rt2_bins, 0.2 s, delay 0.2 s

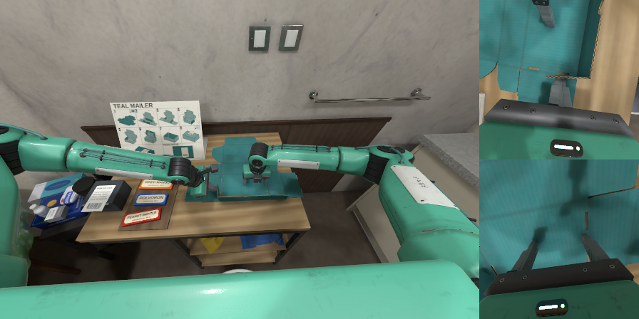R 548 -98 15, 7 0 -100, -1 -100 0, 85. L 499 86 61, 21 -41 -89, -97 2 -24, 0. Base. Camera 130 -4 648, 67 -4 -74, -5 -100 0

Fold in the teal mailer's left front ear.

0 128 128 128 128 128 128 58 123 111 120 126 142 127 255 128 128 128
